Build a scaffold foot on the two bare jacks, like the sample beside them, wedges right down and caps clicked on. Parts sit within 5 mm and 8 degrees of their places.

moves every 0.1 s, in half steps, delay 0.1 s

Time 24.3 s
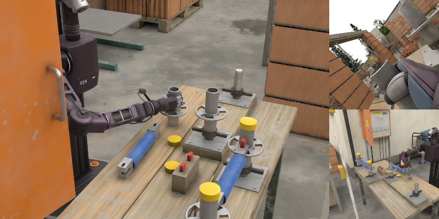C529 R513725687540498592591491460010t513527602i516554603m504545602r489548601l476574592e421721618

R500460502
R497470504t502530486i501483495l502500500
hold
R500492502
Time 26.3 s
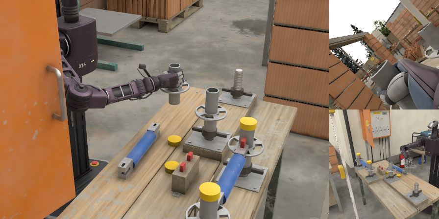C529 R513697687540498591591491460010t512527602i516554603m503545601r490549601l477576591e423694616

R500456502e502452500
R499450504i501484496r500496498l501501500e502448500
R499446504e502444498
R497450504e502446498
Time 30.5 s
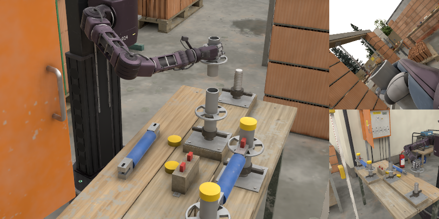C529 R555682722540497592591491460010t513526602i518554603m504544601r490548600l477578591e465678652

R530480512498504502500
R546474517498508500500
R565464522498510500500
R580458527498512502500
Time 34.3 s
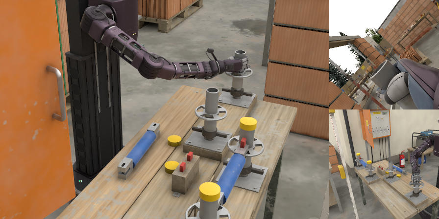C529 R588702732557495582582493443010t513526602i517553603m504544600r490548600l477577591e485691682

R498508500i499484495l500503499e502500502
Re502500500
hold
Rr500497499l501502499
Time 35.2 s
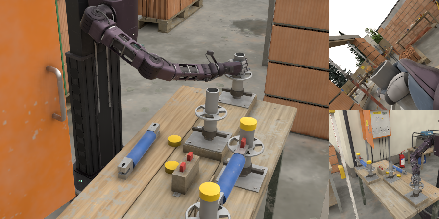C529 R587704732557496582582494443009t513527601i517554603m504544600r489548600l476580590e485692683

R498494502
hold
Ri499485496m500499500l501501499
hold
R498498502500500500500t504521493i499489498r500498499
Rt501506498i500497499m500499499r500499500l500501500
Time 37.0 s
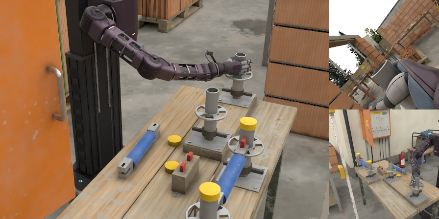C529 R587704731557496582582494443069t513499604i518581605m503579605r490580602l476589585e485692682

R449500434498500500500e452498430
R443496424491500504500l500498501e444486418
R437496421482498507500l500497502e441472414
R429498424474498509500l500495503e433458410
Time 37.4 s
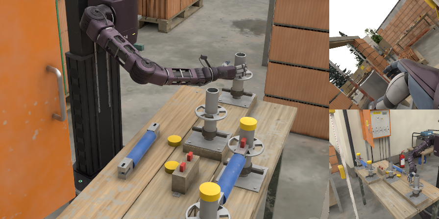C529 R578704718557498582582493443068t513499604i517580605m503579605r490580602l476588586e476692669

R417498422472498511500e429446412
R411500420469498513500l500495502e422436416
R411500422469496513500e420434428
R413500423469496513500e420438440
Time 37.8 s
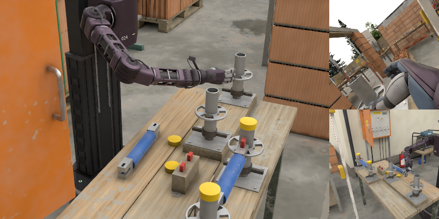C529 R563705702556517581583489445068t513499604i517580605m503579605r490580602l476582589e463681652

R411500422469496513500e416440450
R411500422469498513500
R410500424469498513500
R412502425471496513500
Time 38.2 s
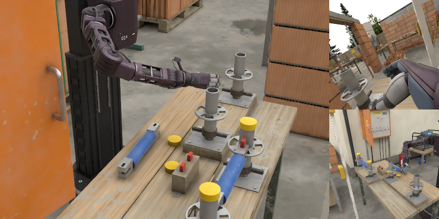C529 R545706685553538576585484449068t513499604i517580605m503579605r490580602l476580589e446669641

R412502425471496513500
R413502423469498513500
R412502425469498513500
R412502425469498513500
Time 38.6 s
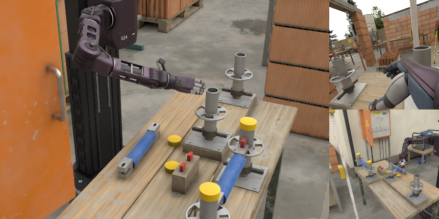C529 R528707669548557567587482454068t513499604i517580605m503579605r490580602l476580589e427662637

R412502425471498513500
R414502427471496513500
R414502427471496513500
R416502427469498513500
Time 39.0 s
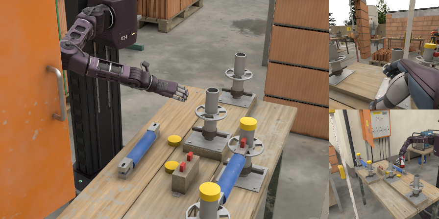C529 R510708652542573554589480459068t513499604i517580605m503579605r490580602l476580589e408662639

R414504425469498513500
R414510425469498513500
R416520427467498514500
R421536432465498516500
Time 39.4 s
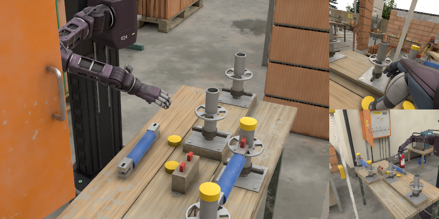C529 R493710636534586538591479465068t513499604i517580605m503579605r490580602l476580589e394660643

R433554443465498516500
R452578461465498516500
R473594479467498514500
R489600494471498513500
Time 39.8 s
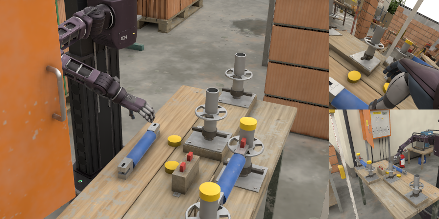C529 R479721623525595516594480471068t513499604i517580605m503579605r490580602l476580589e389659646

R500592502476498510500
R503572505482498507500e527518489
R503550505489500504500e522514492
R503524505494500501500
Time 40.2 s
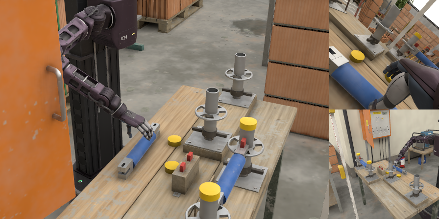C529 R477739622518598500595482475068t513499604i517580605m503579605r490580602l476580589e394664644

hold
hold
hold
hold
hold
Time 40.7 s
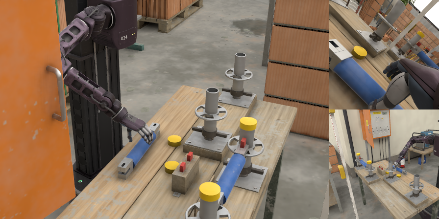C529 R477742622518598498595482476068t513499604i517580605m503579605r490580602l476580589e395665643

R504500503
hold
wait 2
R502508500500500502500t500505501i500496501m500499500r500495500l501496502
R502516500t501520500i500489501m500495500
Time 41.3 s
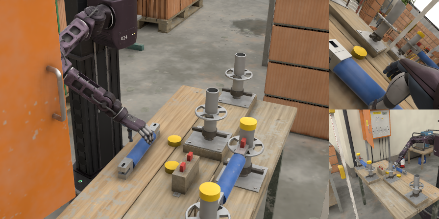C529 R478742622518598498595482476068t513499604i517580605m503579605r490580602l476580589e395665643

R502528500t500508501i500495501m500498500
R500536500t501521498i500488500m500493500
R500540500t499493499i500503499m500499500
R502538502t499492499i500504499
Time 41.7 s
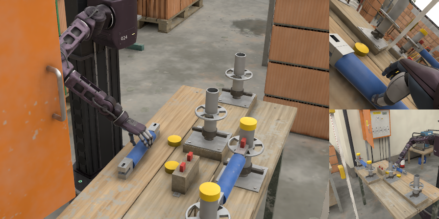C529 R478747622517598498596483476050t513511605i517571606m503575605r490575602l477577591e398668643

R506534501498500500500t499490500m500501500
R502526500t500495500
R500514502t500499500
Rt500501500
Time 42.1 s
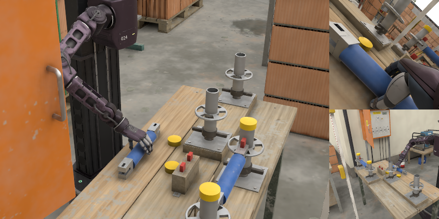C529 R478754622517599497596483476059t512502605i517574605m503575605r490575602l477576591e400672643

Rt500502500
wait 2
Rt500511500i500487500m500488500r500488500l500487501
Rt500512500
Rt500511500i500488500m500488500r500488500l500489500
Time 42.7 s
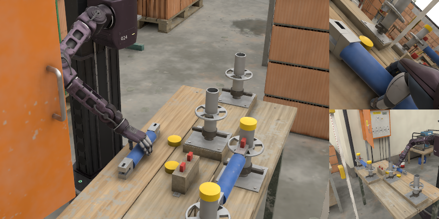C529 R478755622517599497596483476053t513506605i517572605m503572606r490572602l477573592e400673643

Rt500510500i500497500m500487500r500488500l500492499
Rt500503499m500499499r500495500l500497499
Rt501517497i500491498m500497498r500497499l500501500
Rt502529492i500485497m501495497r500496499l500499500
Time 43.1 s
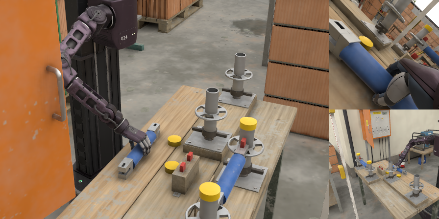C529 R478755621517598497596483476038t513512605i517564606m503561607r489561603l477561592e400673643

Rt503532490i500483496m501492497r500494498
Rt503532489i499480495m501489497l500498500
Rt502531490
Rm500489497l500497500
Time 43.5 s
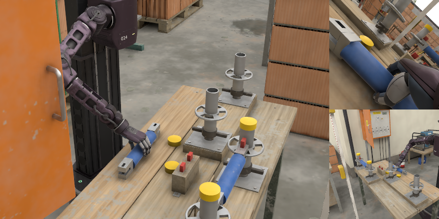C529 R478755621517598497596483476034t513515604i517563605m503561605r489561602l477563592e400673643

Ri500481495r501495499
hold
hold
hold
R499492504
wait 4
R501480504
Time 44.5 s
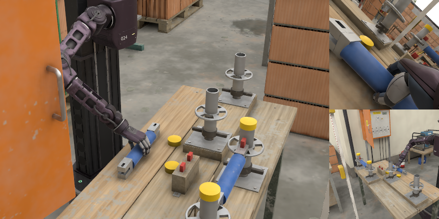C529 R478755622517598497596483476034t513515604i518563605m503561605r490561602l477562592e400673643

R501464504
R501444504t501532490l501498500
R502432511
R509422528500502500500
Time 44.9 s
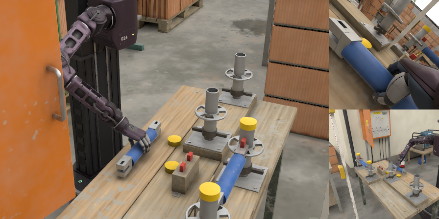C529 R478751621517599497596483476034t514515604i518563605m503561606r490561602l477562592e398670643

R520432548
R533446575t499532490
R541460595
R551462609498502500500
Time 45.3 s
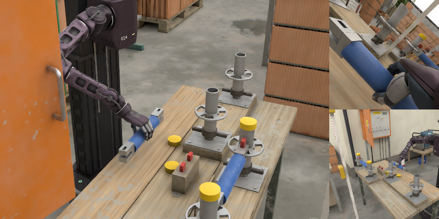C529 R481740629516599497595483475034t514515604i518563605m503561606r490561602l477562592e394667644

R553462609
R562462607e547534490
R569464600500502498500e565538488
R579462592e585544489
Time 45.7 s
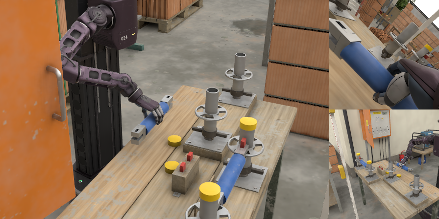C529 R491735650516599496595483474034t513515604i518563605m503561606r490561603l477562592e400674643

R585464589e601548494
R593464582500500500500e614544499
R596464577e623538507
R599464571500502500500e627530515
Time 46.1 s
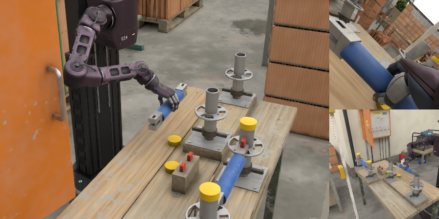C529 R508730667517598497595483473034t513515604i518563605m503561606r490561603l477562592e419683642

R599464567e626520523
R600464561e623510529
R597466559e615504536
R586468551498502500500e599498537
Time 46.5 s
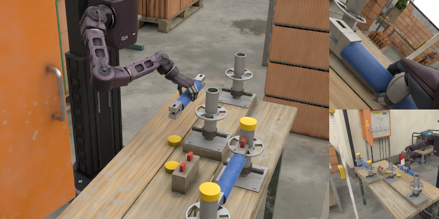C529 R528725680517599497594483472034t513515604i518563605m503561606r490561603l477562592e444689647

R574472542e581494533
R553476530e556492525
R533482520e538492517
R515484509e517494507
